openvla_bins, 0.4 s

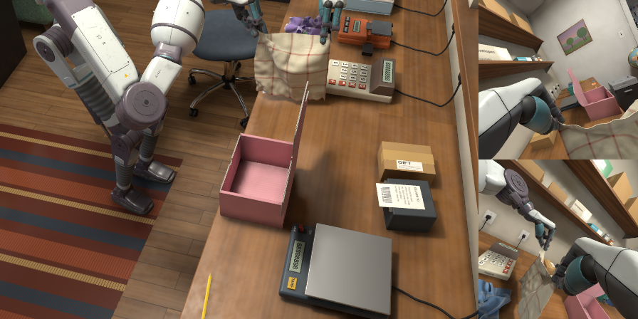R 54 -392 1329, 44 77 45, 72 -1 -69, 0, tips 14 54 151, 29 59 154, 9 55 79. L 256 -358 1300, -10 96 28, -6 -28 96, 0, tips 11 -53 152, 28 -57 153, 9 -56 79. Base. Camera 1743, 0 -66 -75

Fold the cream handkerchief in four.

124 145 128 128 128 128 1 128 128 128 128 128 128 128 128 128 124 145 128 128 128 128 0 128 128 128 128 128 128 128 128 128 128 128 128
